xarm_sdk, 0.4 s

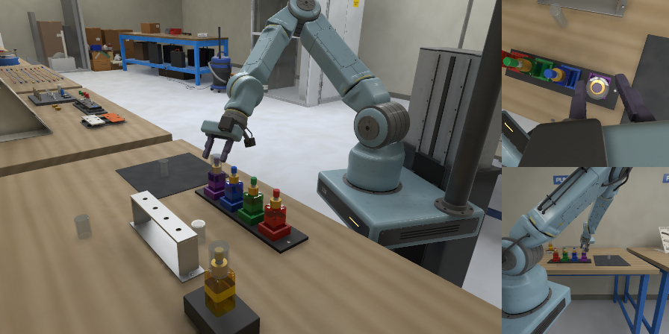R 504 0 119, 42 51 -75, 77 -64 0, 40. Base. Camera 637 818 448, -23 -89 -40, -97 24 2
arm.set_servo_cartesian([503.6, 0.2, 119.4, -179.9, -41.8, 50.4])
arm.set_gripper_position(476)
base.move(0.0, 0.0, 0.0)

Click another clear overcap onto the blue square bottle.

arm.set_servo_cartesian([528.6, -28.2, 148.6, -179.9, -37.2, 47.7])
base.move(0.0, 0.2, 0.0)
